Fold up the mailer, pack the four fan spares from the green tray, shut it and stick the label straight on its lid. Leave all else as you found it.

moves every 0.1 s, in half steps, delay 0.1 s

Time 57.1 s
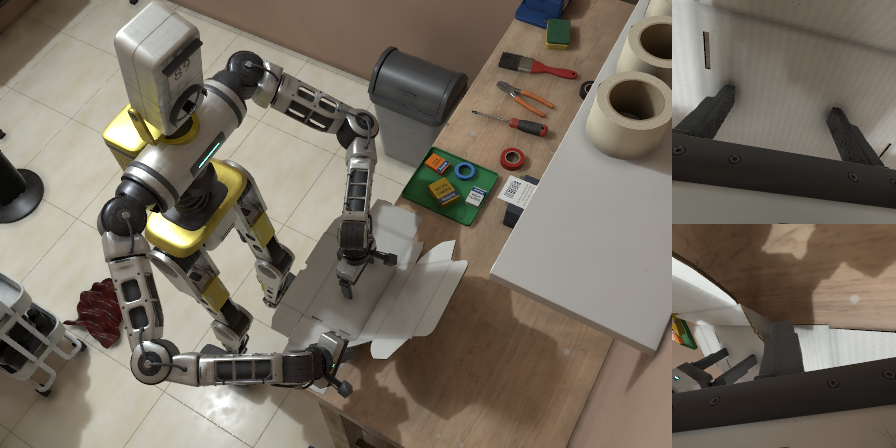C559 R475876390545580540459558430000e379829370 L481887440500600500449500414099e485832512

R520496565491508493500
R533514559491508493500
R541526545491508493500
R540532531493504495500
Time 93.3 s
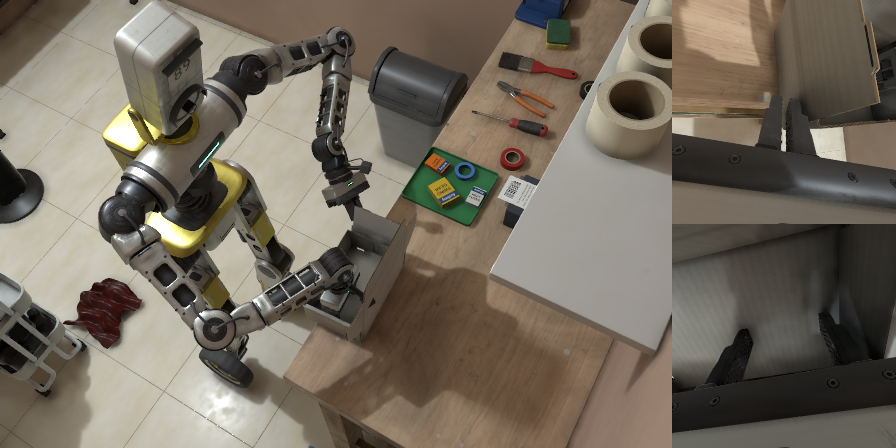C559 R471888422500600500455500411071e409830386 L485874468534565432433466434008e472828577

L541466481503506510522
L549460482501504508500
L547456476497504510517
L544466485501502510500
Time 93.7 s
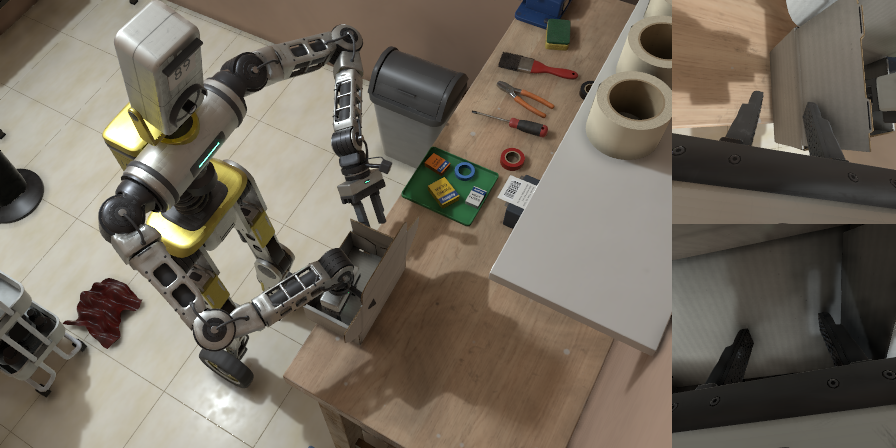C559 R472887422501600499455500411071e409830386 L494866464525569433434462436057e477823573

L540470489501502508500
L523484493501502504500
hold
L502502500
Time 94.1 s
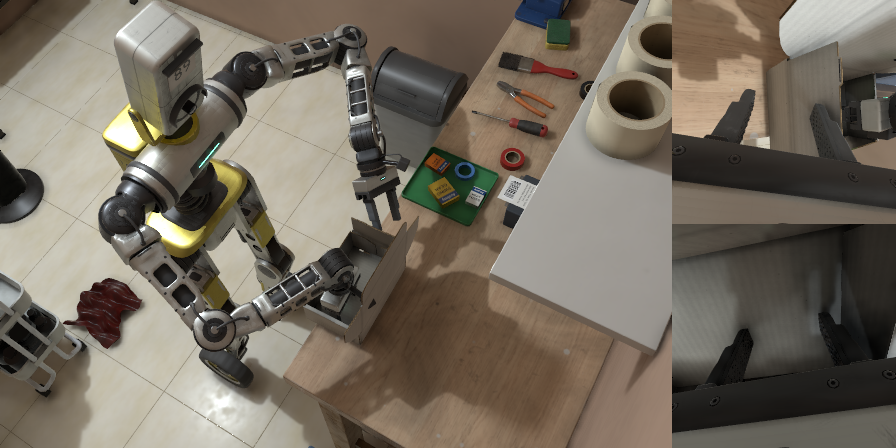C559 R472887422501600499455500411071e409830386 L500861462521571433434459437060e480820571

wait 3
L500502500
hold
hold
L496498481500502500500
L493494461500506500500
L492492449500506500500
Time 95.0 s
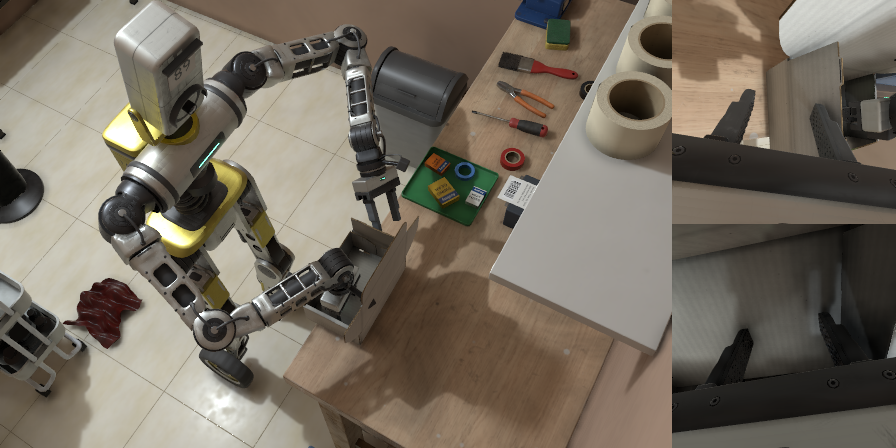C559 R472887422501600499455500411071e409830386 L500861461520571432434459437060e481821569

L492494449500506500500
L491512457e515512462
L494530467e508516471
L497544477502498498500
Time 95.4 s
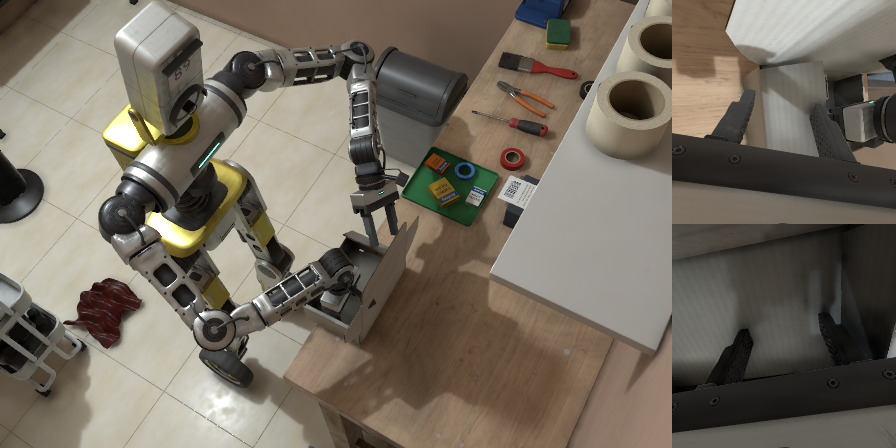C559 R472887422501600499455500411071e409830386 L498861450517571432431459440060e485824560

L498556488506494497487
L496560499521484491500
L497556510535474482473
L495548511537470479500
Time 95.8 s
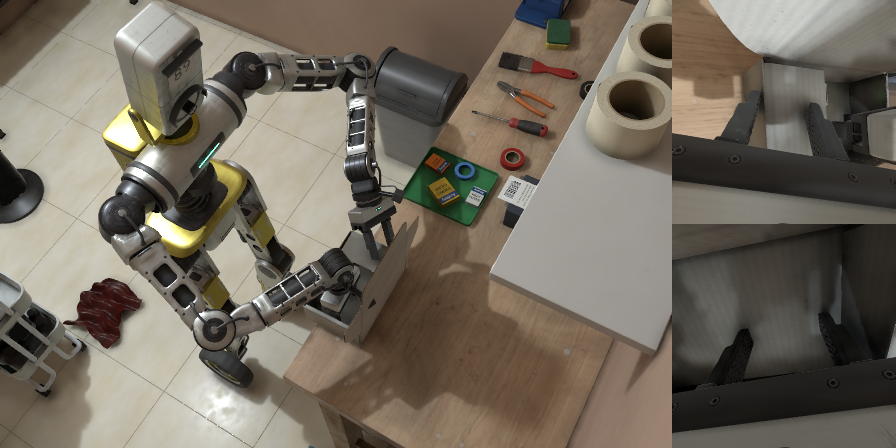C559 R472887422501600499455500411071e409830386 L497871447524575438433466433047e485830553

L491548509537472480495
L495544509530478486500
L497538508519486492500
L505524511510492497500
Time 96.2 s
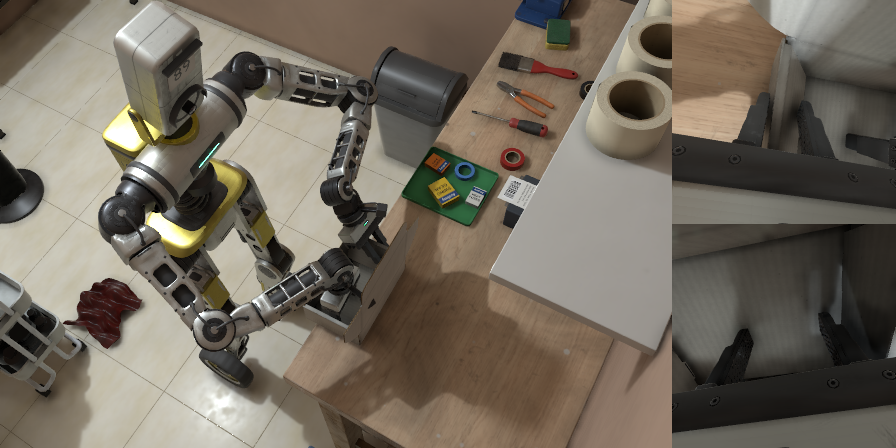C559 R471887422501600499455500411071e409830386 L496879450547581465446495416031e485836540

L508510513506496499486
L509502511
L509502511502500498490
L509502509504500499490
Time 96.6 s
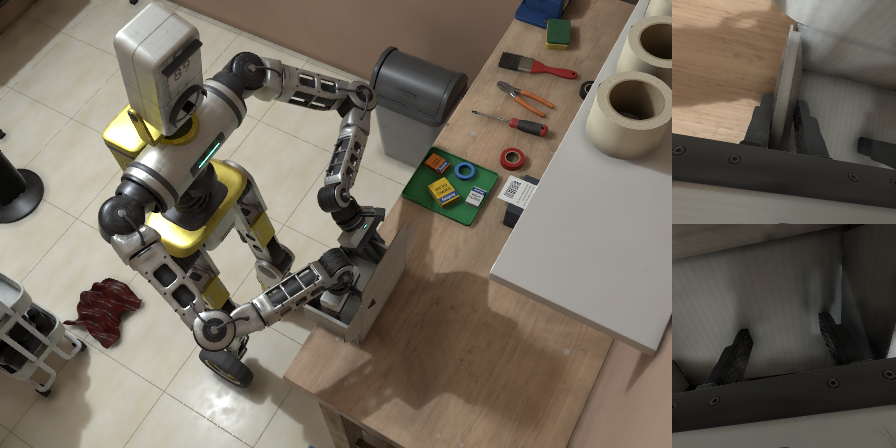C559 R471887422501600499455500411071e409830386 L497881451549582469449498414022e484837539

L507502507506498499490
L507502505506498497491
L505504505504500497491
L505510505502500498492
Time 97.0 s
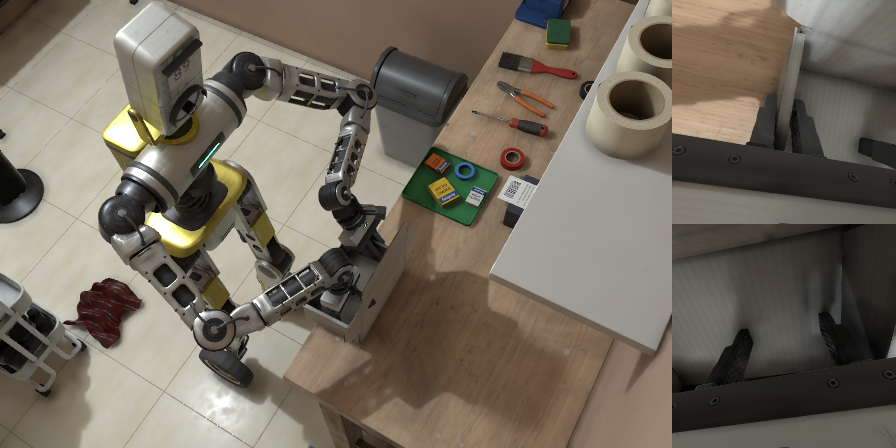C559 R471887422501600499455500411071e409830386 L497881452549582470449498414016e484837539

L504518502504500499493
L504524501504500499494
L502532498502500500495
L502538498502500502495
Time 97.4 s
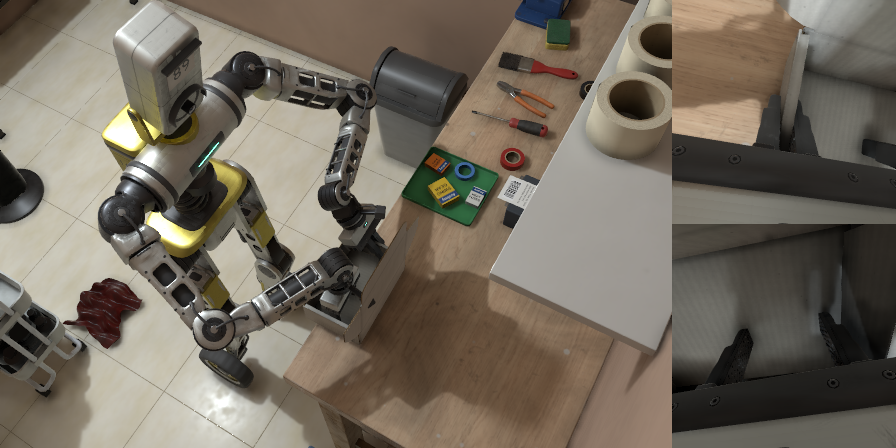C559 R471887422501600499455500411071e409830386 L497881452550581470449500414009e484837539

L502544500502500502497
L502546500502500502504
L502546498501500504509e496508501
L502538498e498504500
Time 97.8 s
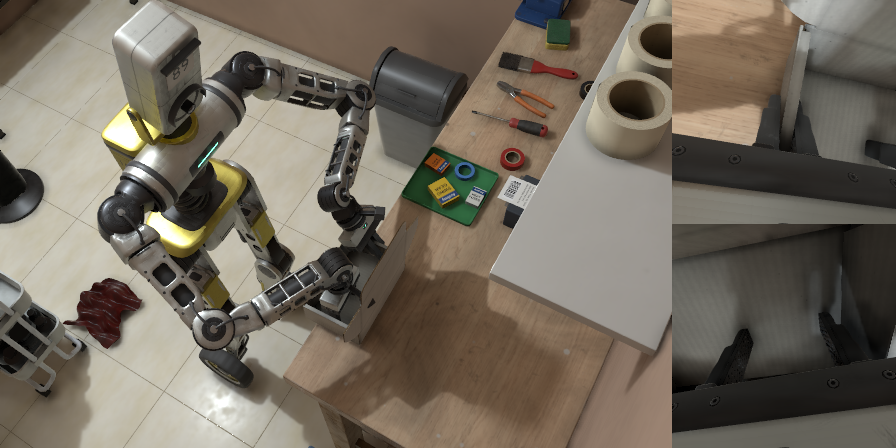C559 R471887422501600499455500411071e409830386 L497883452551581470449500414010e484838539

L504530499
hold
hold
R494488503 L504522499
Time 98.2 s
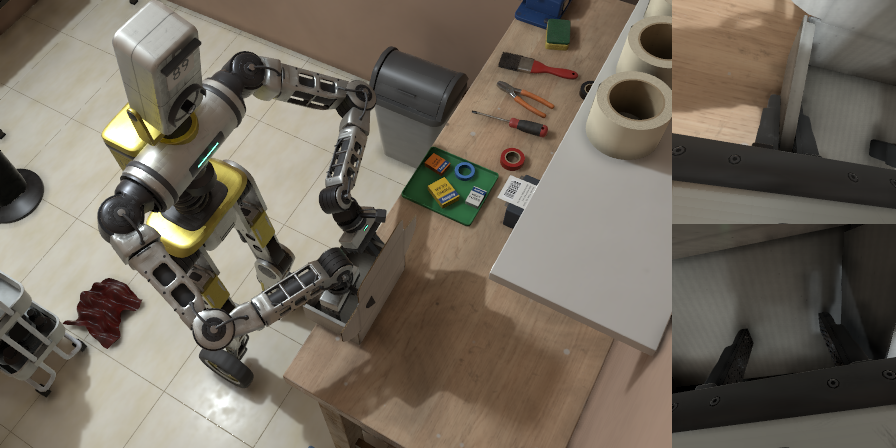C559 R471887422501600499455500411071e409830386 L497884452549583471449500414010e484837539

R492454503 L504518499
R498410500 L504512499
R496390499 L504508499
R493404493 L504504499
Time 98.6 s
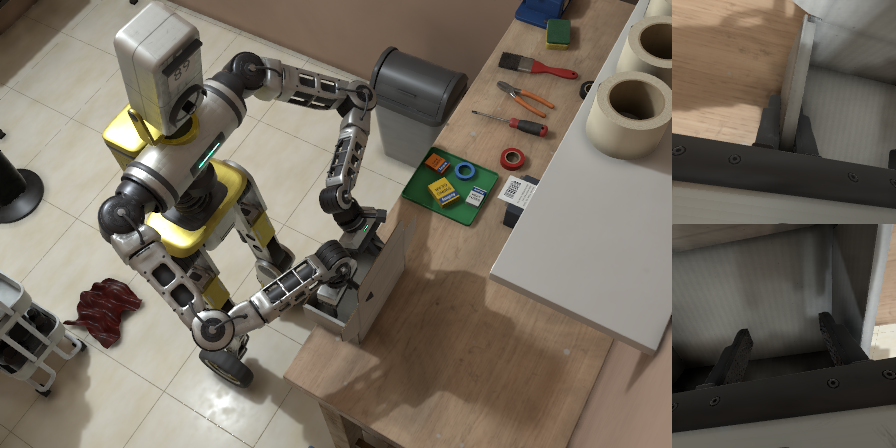C559 R470877422500600499455499411071e409826385 L497884452548583472449500414010e484838539

R486428480 L506500497
R473450456e473458462 L517498490
R460466434e450452447 L528500483
R448472415 L533500478498502498500
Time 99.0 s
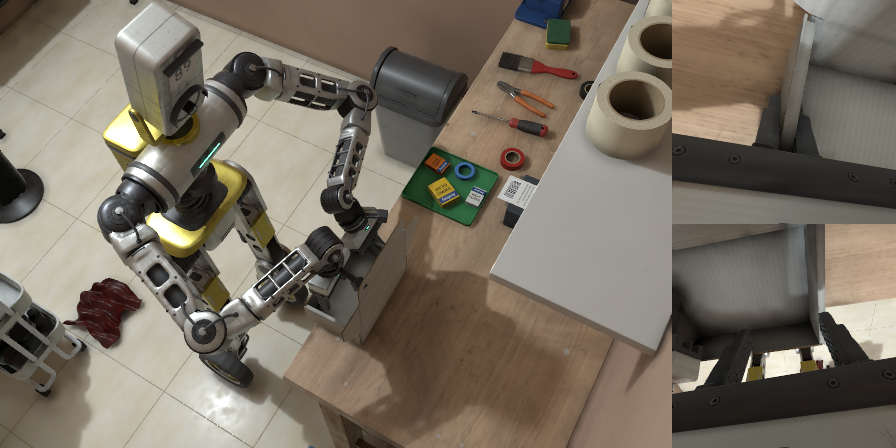C559 R466860418500600498455498410071e407817379 L499884452549583471449500414010e484837539

R449472407500496500495 L535502478
R469470409502480496500 L535502478
R495466413507458493485 L535502478
R523460416507436489500 L533502480500502498500
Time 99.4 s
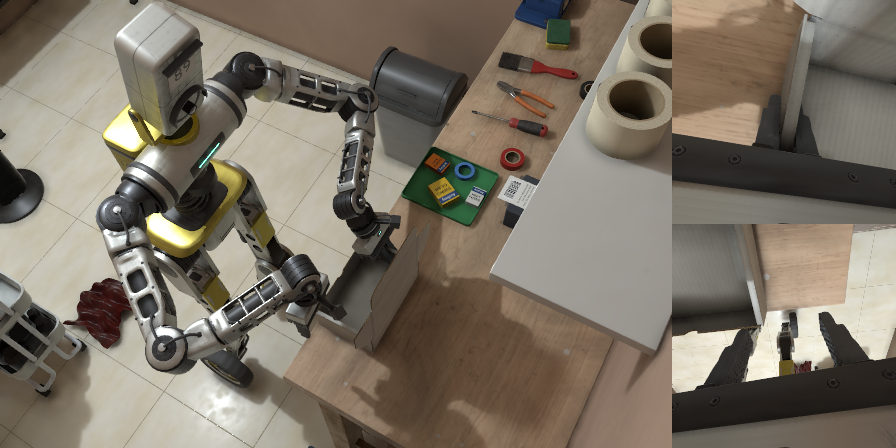C559 R457853398501600499462500408071e392811369 L506884447548582471449500414010e485836535

R545456419506418483475 L530502484500502498510
R552456422505410478500 L520502488498500498506
R554456422503410476493 L507502495498500498510
R549460432501422476500
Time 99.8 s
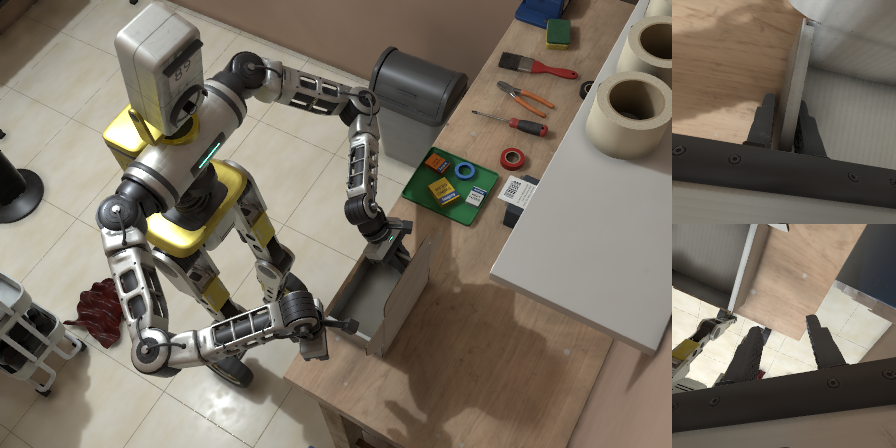C559 R464843380511599509519507402046e389807367 L512884443548582470448500415018e486836532

R540468443497438477500
R524482467496462485500
R509494489499486496500
hold
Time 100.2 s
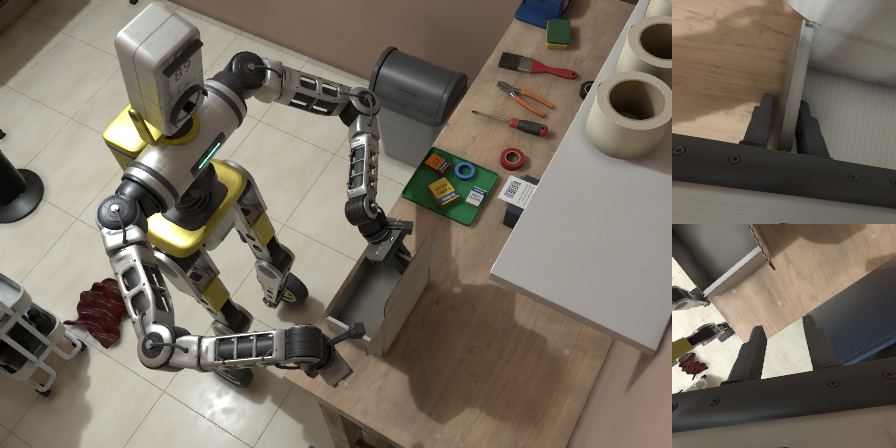C559 R473836368520597516561500421039e393804368 L512884443549582470448500415024e486836532

hold
hold
hold
hold
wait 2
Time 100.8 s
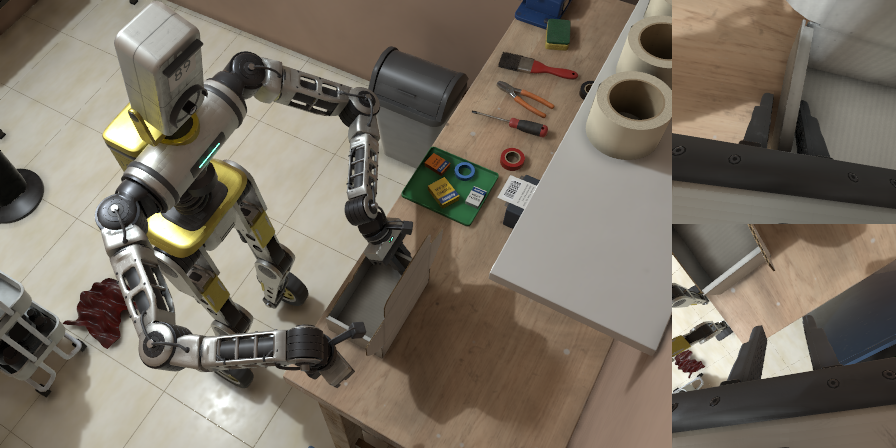C559 R473836368520597516562500422039e393804368 L512884443549582470448500415024e486836532

hold
L498476504e508486503
L493446505e513474506
L493422509
L492418515500500500505
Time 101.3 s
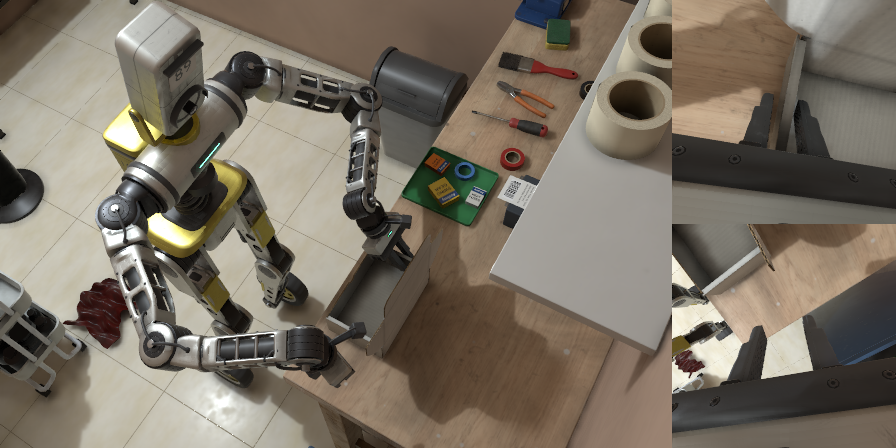C559 R473836368520597516562500421039e393804368 L511876444549582470448500415024e487833533

L500438528504504502500
L511464544507510505509
L526486568511516507500
L537500591515522512511
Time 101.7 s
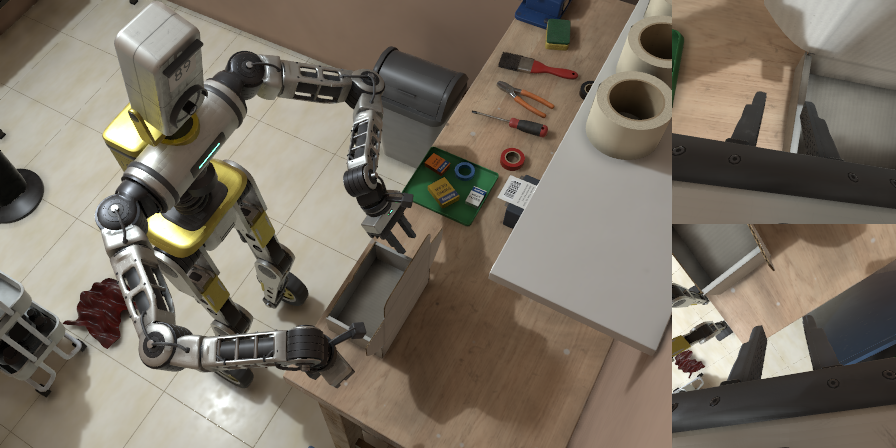C559 R473836368520597516562500422039e393804368 L512864452545584470443502418038e490827538

L543508604514526514500
L545510609514526514510e483462589
L545510609515526512500e480462578
L545508609513528512510
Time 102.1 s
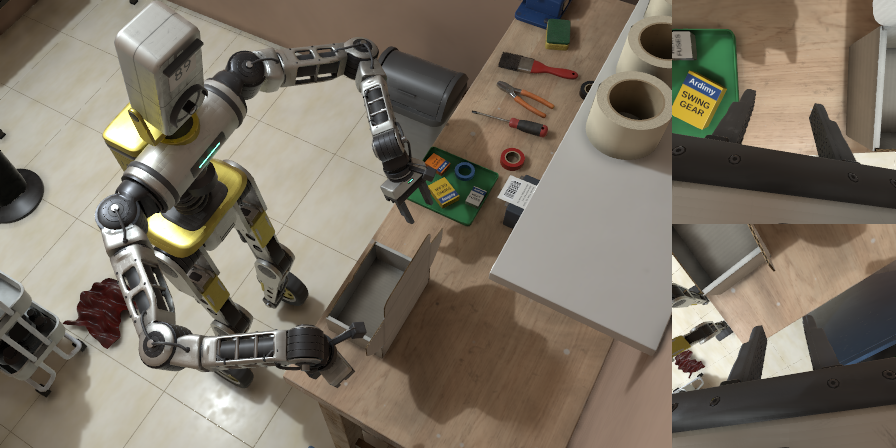C559 R473836368520597516562500422039e393804368 L522865475531591473428504431059e487819558

L545508609512528514500
L543508604512526514506
L535506587509522511500
L526504564505518509500
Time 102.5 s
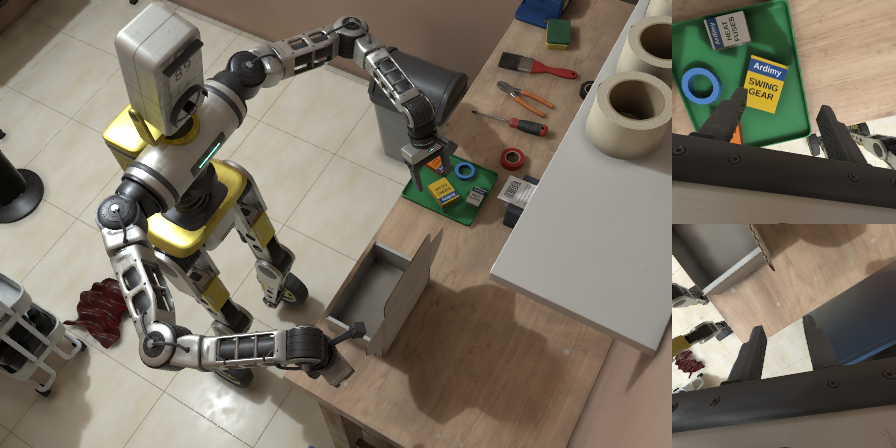C559 R473836368520597516562500421039e393804368 L531867499517596476415501447075e482813571

L514504534503510504500
L505502511
hold
hold
hold
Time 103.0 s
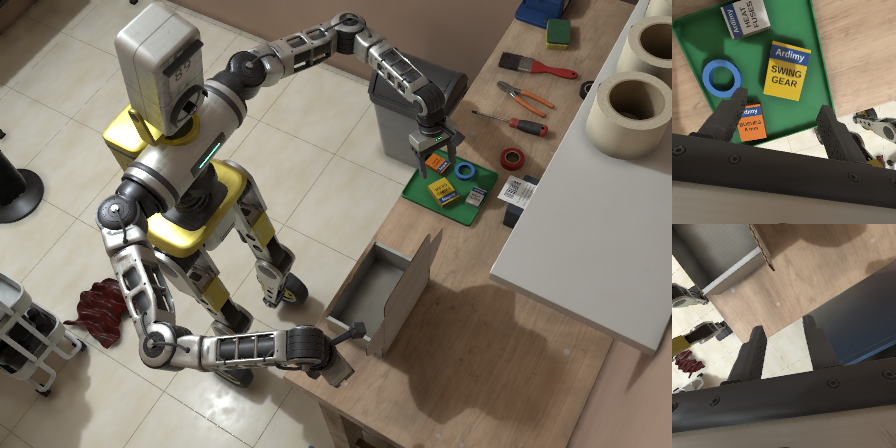C559 R473836368520597516562500421039e393804368 L534868505512597477412500452075e481812573

hold
L498498498
hold
L500500500
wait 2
L508522487
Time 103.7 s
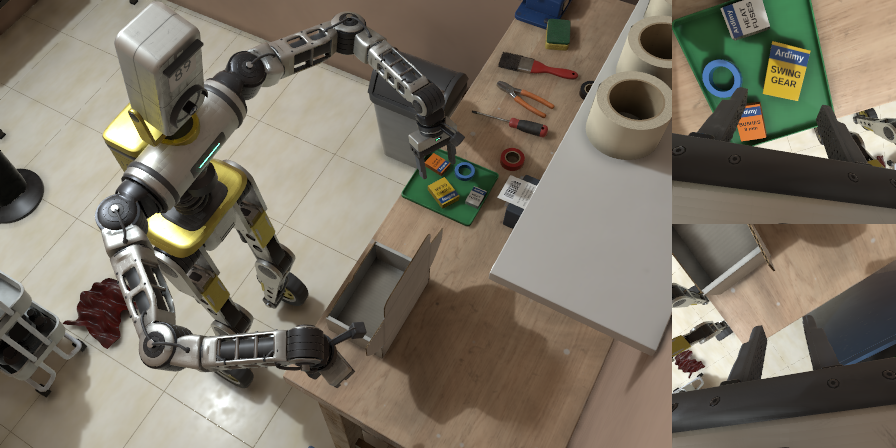C559 R473836368520597516562500422039e393804368 L534867505512597477412500452075e481812573

L516544472500500500497
L518556466
L518558470500498500500
L510556483
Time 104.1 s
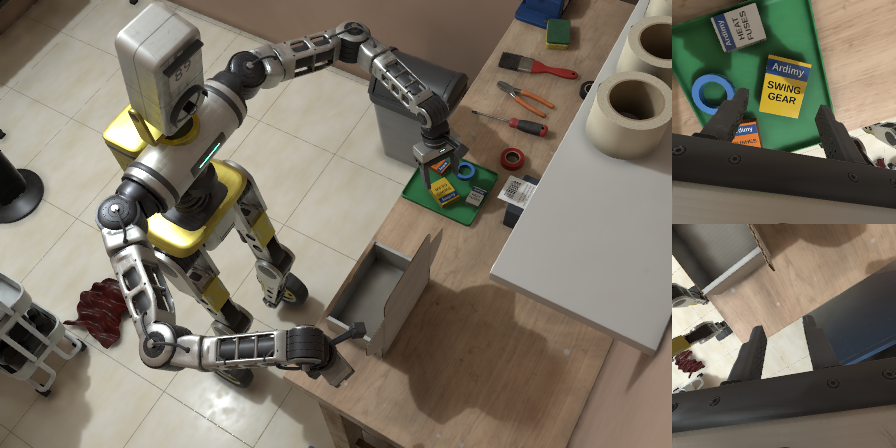C559 R473836368520597516562500421039e393804368 L536875500512597477412500452072e483816568

L503548494
L500530500
hold
hold
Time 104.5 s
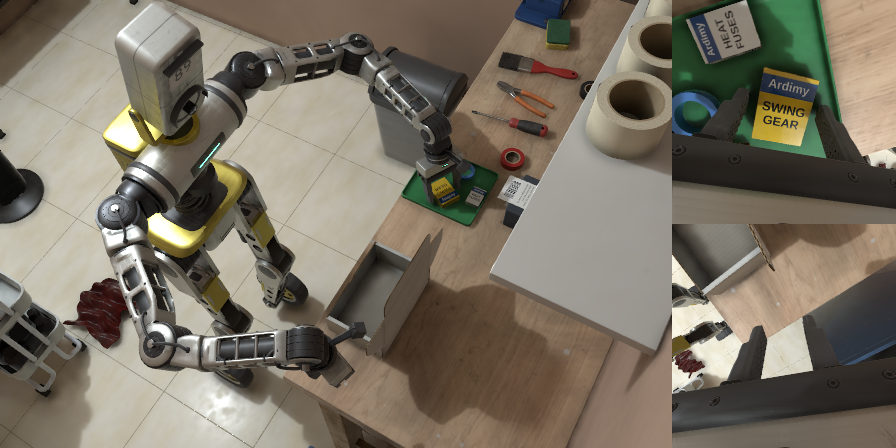C559 R473836368520597516562500422039e393804368 L538886498512597477413499451072e484821564

L500498500500500498481
hold
hold
hold
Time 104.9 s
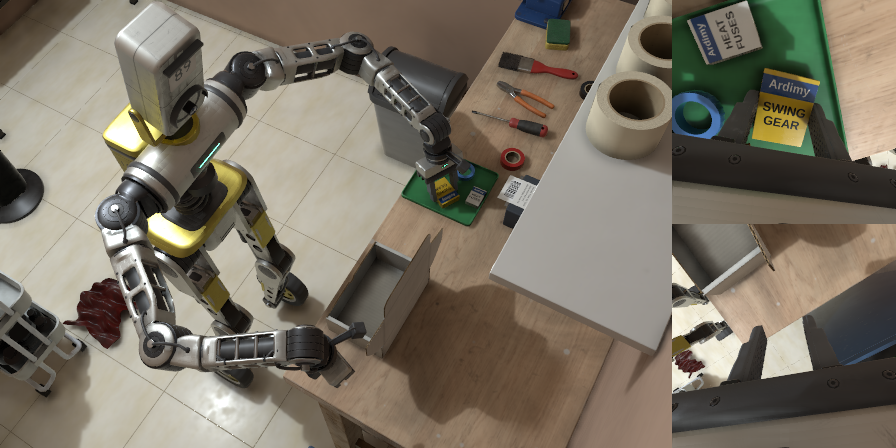C559 R473836368520597516562500421039e393804368 L538885498513597477413500451053e484821564

L500500500500500502480
hold
hold
hold
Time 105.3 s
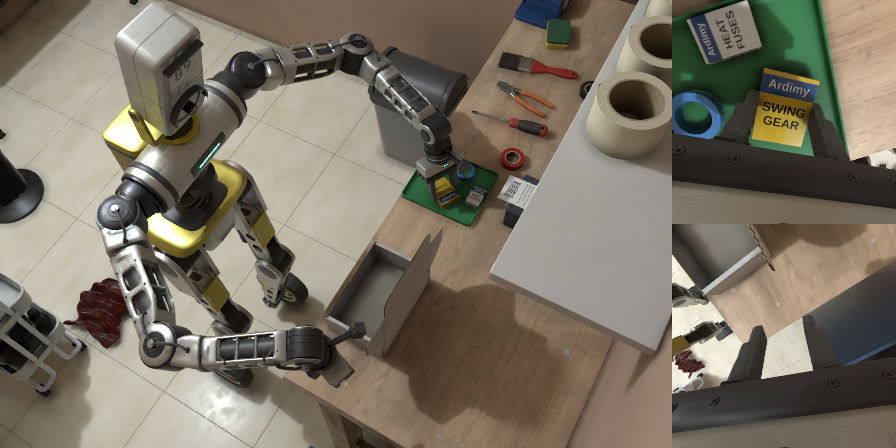C559 R473836368520597516562500421039e393804368 L538885498512597477413500451051e484821564

L500472500
L498442500e505470509
L495428493e505466509
L488430482500496500500e504480502
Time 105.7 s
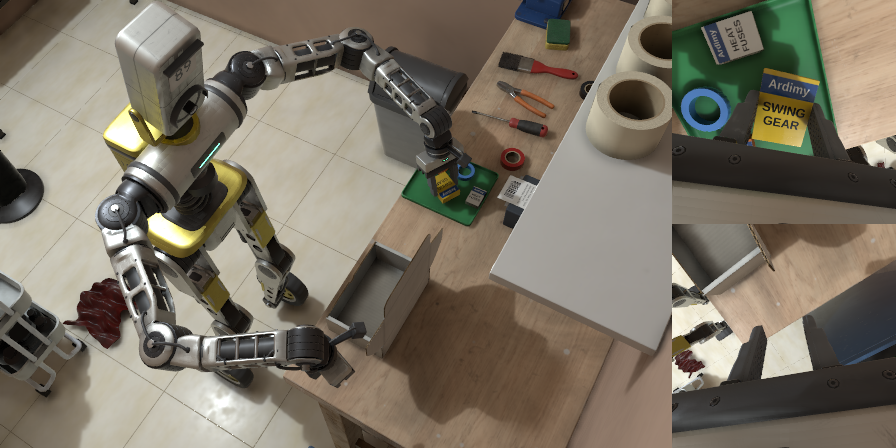C559 R473836368520597516562500422039e394804368 L538877498512597477413500451051e484818565

L474446464502482500500
L461466445502468500500
L445480424502460500500
L435484411500456500500
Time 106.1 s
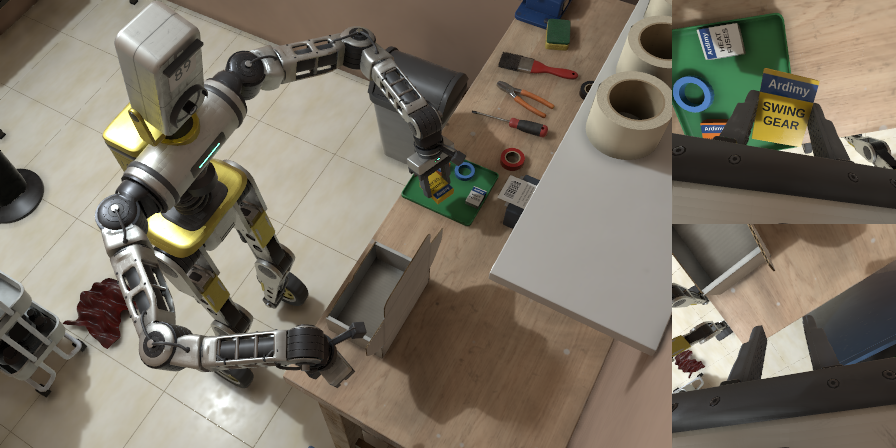C559 R473836368520597516562500421039e393804368 L531867488516597481422500437051e486815563

L432488405500454500500
L434492401498458500500e523512414
Re498492498 L438494397498474500500
L441496396
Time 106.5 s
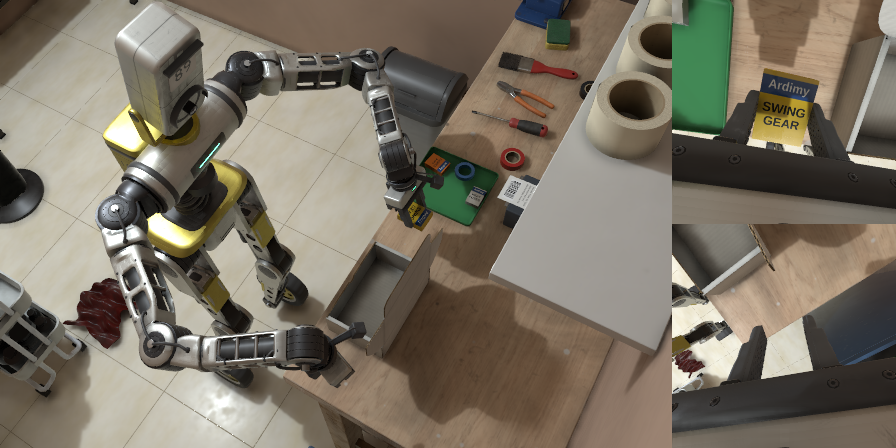C559 R473836368520597516562500422039e394804368 L516864466522597486446500416051e491818547

L443498394
L443498392
L443500392
L443500394e479496395
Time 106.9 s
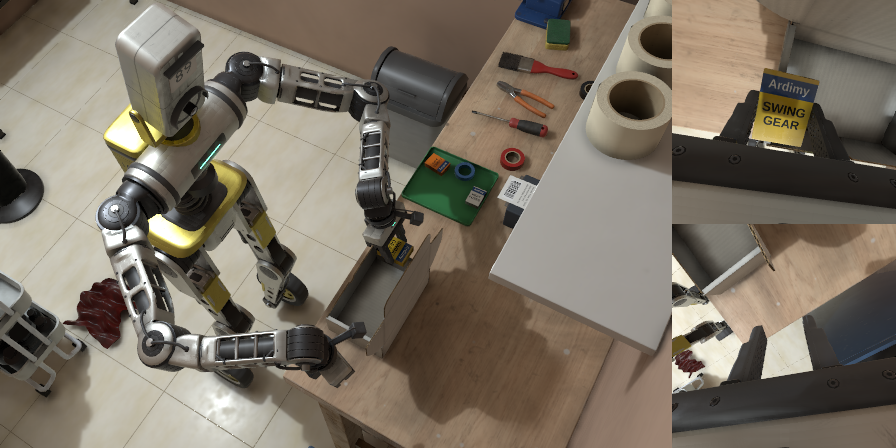C559 R473836368520597516562500421039e393803368 L503864442522597487447500415051e492821524

L443500394e473488396
L447500396
L455506408
L467512423
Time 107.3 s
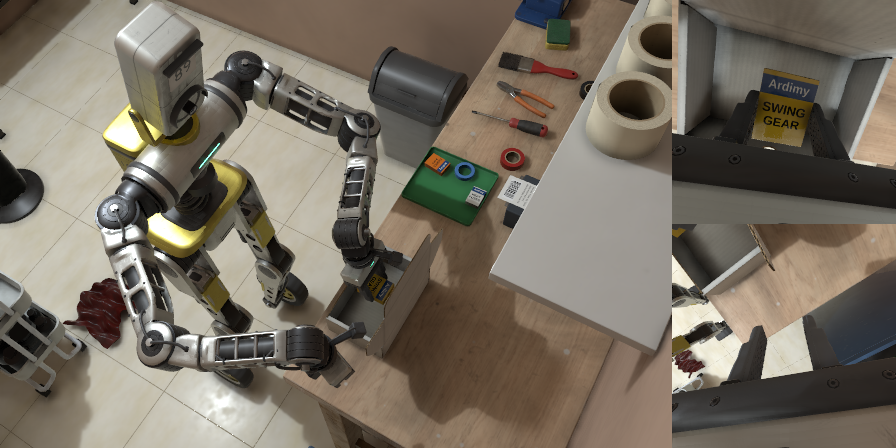C559 R473836368520597516562500421039e393803368 L491864419522597487447500415051e486819501

L489530446
L509552465
L523570477
R500500500 L526576483
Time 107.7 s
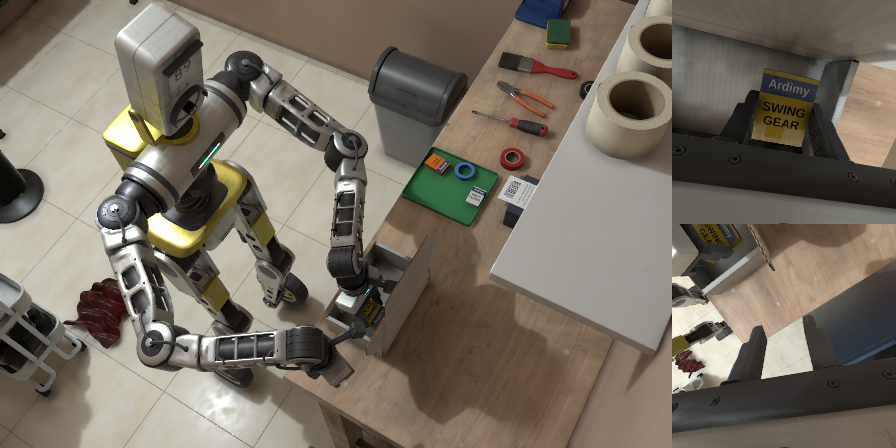C559 R473836368520597516562500421039e393802368 L489873408522597487447500415051e478821488

L517566492
L508546499498500500505
L504524502
L502508500500500500510
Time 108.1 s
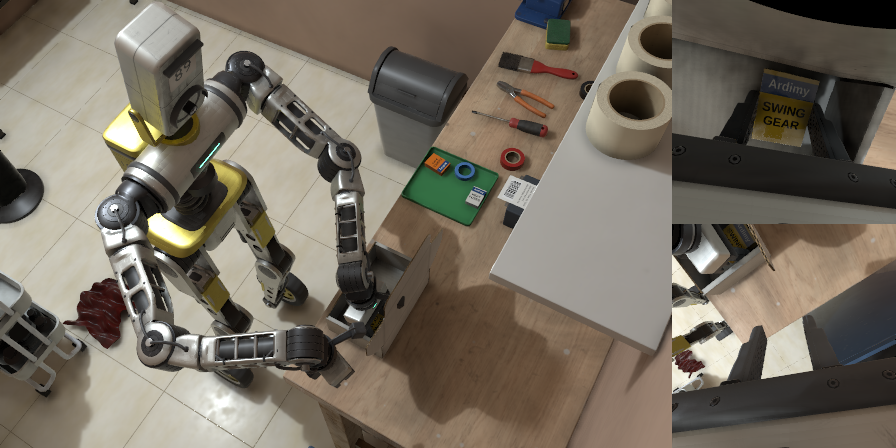C559 R473836368520597516562500422039e393802368 L492885406522597486447500415051e474826486

L502502500502500500509
hold
hold
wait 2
L491476505
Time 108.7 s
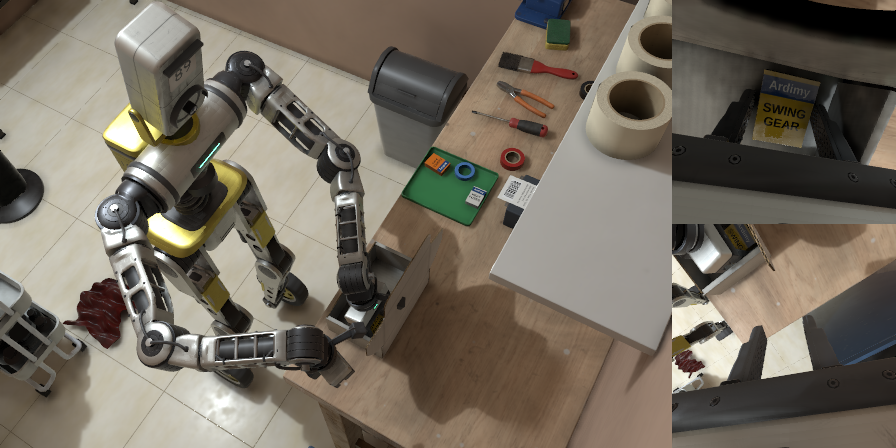C559 R473836368520597516562500421039e393803368 L492886406522597487447500415060e473826485

L482448512e524478517
L476424517
L473418523500500500500
L484432530
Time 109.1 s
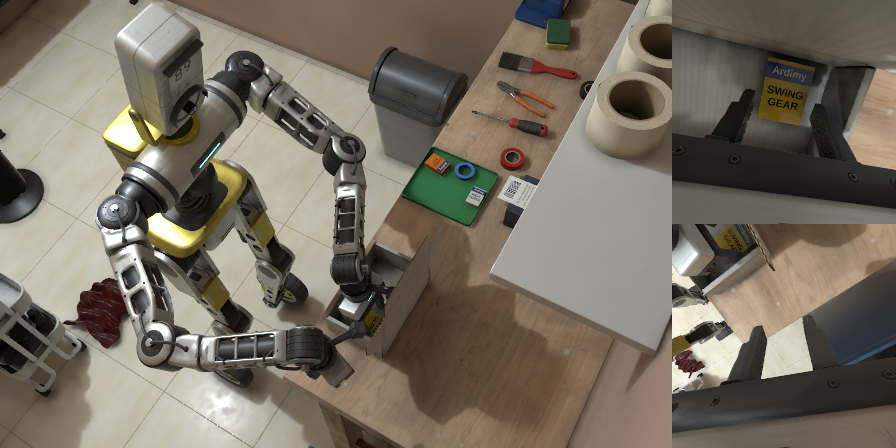C559 R473836368520597516562500422039e393802368 L489875409522597486447500415060e477822488

L503454541
L523476559
L539490577
L549498593
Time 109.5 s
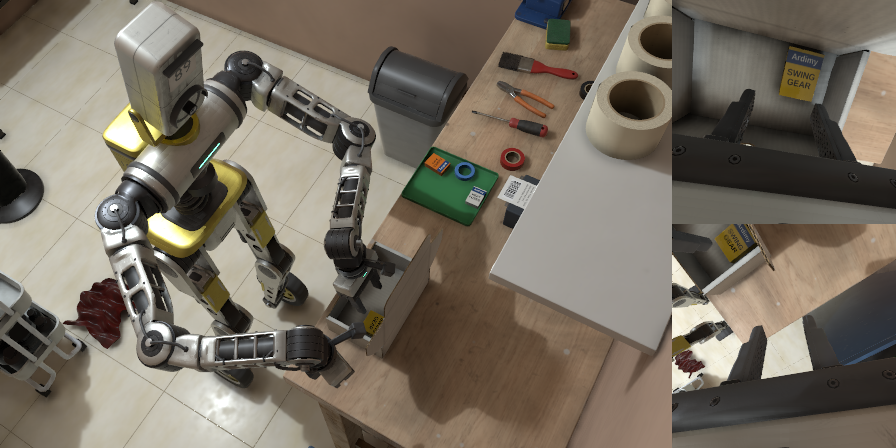C559 R473836368520597516562500422039e393802368 L489864418522597486447500415060e484820497

L554500600e534500599
L556502600
L556502600
L554500602
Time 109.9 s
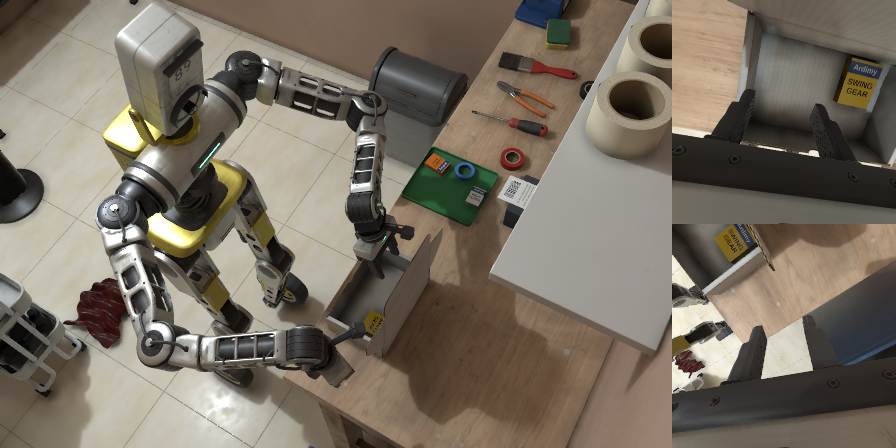C559 R473836368520597516562500422039e393802368 L501864439522597486447500415060e491821519

L554500602
L551502603
L547502605e490484597
L541502606500504500500e483476599
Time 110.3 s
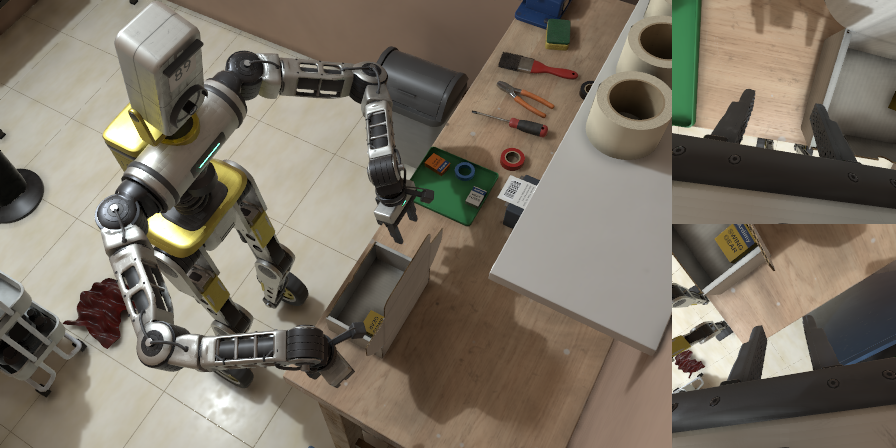C559 R473836368520597516562500422039e393802368 L513864462522597486447500415060e492820541

L535506607500506500500
L528506610500508500500
L526506610502508500500
L526506612502508500500
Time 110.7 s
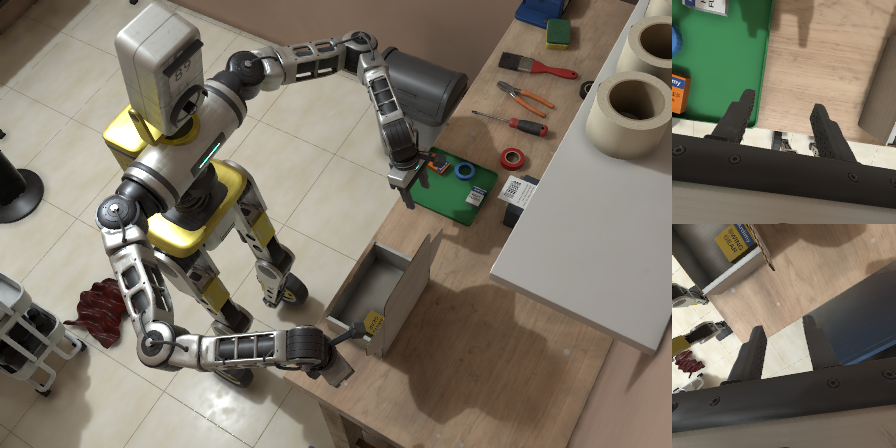C559 R473836368520597516562500422039e393803368 L521865486521596485443500418060e486815563

L524506610500508500500
L524508610500508500500
L525506608500508500500
L521504589500506500500
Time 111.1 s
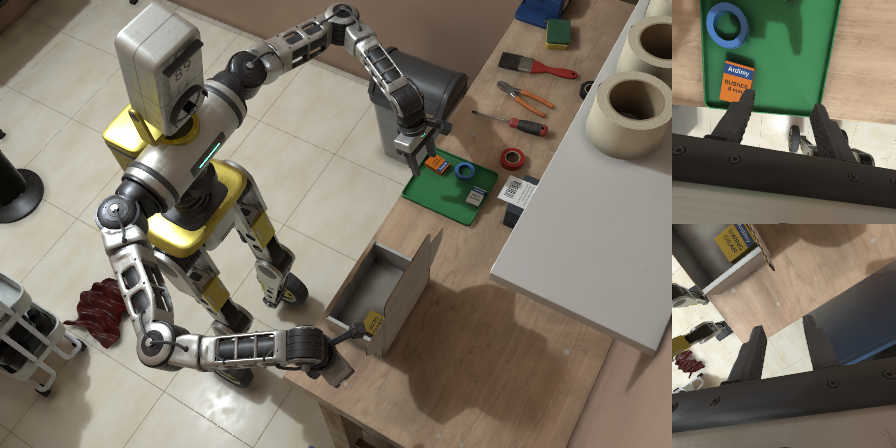C559 R473836368520597516562500422039e393802368 L526867511520597484438500421060e476809580

L516504565500504500500
L508502533
L503502510
hold
